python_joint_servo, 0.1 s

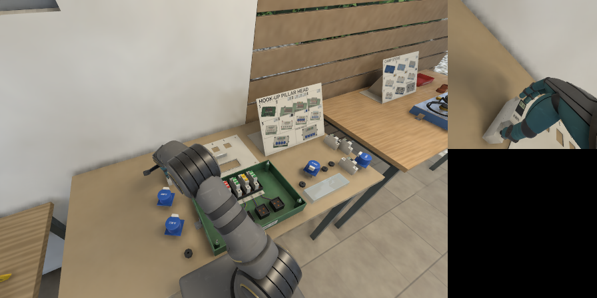R joints -23 46 -11 86 -14 13 31, 614 132 66, 0 0 -100, 100 -1 0, 58, tips 13 4 105, 18 75 106, 4 73 105. Torso joints 575. Base. Camera 14 124 731, 64 -30 -70, -43 -90 0
arm.servo_j([-0.397, 0.801, -0.186, 1.508, -0.247, 0.230, 0.544])
arm.gripper.move(0.058)
arm.move_thumb(0.013, 0.004, 0.105)
arm.move_index(0.018, 0.075, 0.106)
arm.move_middle(0.004, 0.073, 0.105)
torso.move(0.575)
base.move(0.000, 0.000, 0.000)

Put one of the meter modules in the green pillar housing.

arm.servo_j([-0.401, 0.821, -0.192, 1.508, -0.246, 0.210, 0.551])
arm.gripper.move(0.052)
arm.move_thumb(0.013, 0.006, 0.105)
arm.move_index(0.018, 0.074, 0.106)
arm.move_middle(0.004, 0.068, 0.105)
